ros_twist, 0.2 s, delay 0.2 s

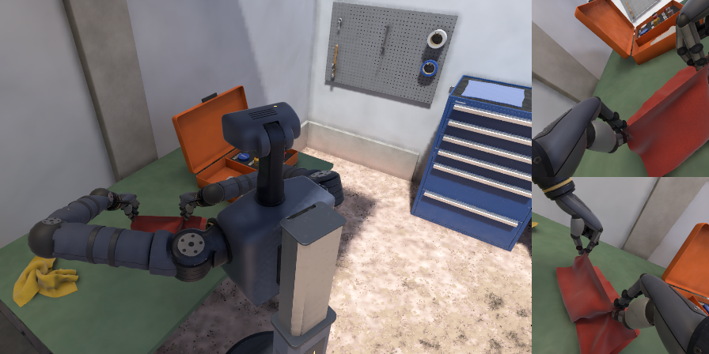R 483 78 900, 17 22 -96, 98 6 19, 0, tips 14 37 125, 24 47 125, 7 49 126, -10 43 56, -22 42 51. L 597 237 901, 9 -8 -99, -72 68 -12, 0, tips 16 -38 125, 24 -49 125, 6 -48 126, -10 -43 56, -22 -41 51. Base. Camera -513 429 1803, 66 -48 -58, -59 -81 1

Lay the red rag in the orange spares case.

right_twist: {linear: {x: 0.056, y: -0.045, z: -0.064}, angular: {x: -0.03, y: 0.07, z: 0.00}}
right_gripper: {position: 0.000}
right_thumb: {thumb_x: 0.000, thumb_y: 0.000, thumb_z: 0.000}
right_index: {index_x: 0.000, index_y: 0.000, index_z: 0.000}
right_middle: {middle_x: 0.000, middle_y: 0.000, middle_z: 0.000}
right_ring: {ring_x: 0.000, ring_y: 0.000, ring_z: 0.000}
right_little: {little_x: 0.000, little_y: 0.000, little_z: 0.000}
left_twist: {linear: {x: 0.060, y: -0.042, z: -0.070}, angular: {x: 0.00, y: 0.00, z: 0.00}}
left_gripper: {position: 0.000}
left_thumb: {thumb_x: 0.000, thumb_y: 0.000, thumb_z: 0.000}
left_index: {index_x: 0.000, index_y: 0.000, index_z: 0.000}
left_middle: {middle_x: 0.000, middle_y: 0.000, middle_z: 0.000}
left_ring: {ring_x: 0.000, ring_y: 0.000, ring_z: 0.000}
left_little: {little_x: 0.000, little_y: 0.000, little_z: 0.000}
cmd_vel: {linear: {x: 0.000, y: 0.000}, angular: {z: 0.00}}
